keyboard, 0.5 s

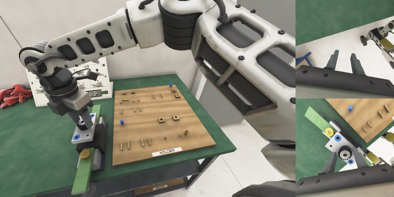R -216 300 238, 0 100 0, 92 0 -38, 48. L -495 281 2, 0 100 -1, 95 0 -31, 36. Base. Head -20 40. Camera 1259, 0 65 76, 100 0 0

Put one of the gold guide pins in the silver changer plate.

R> d70 r21 w7 e2
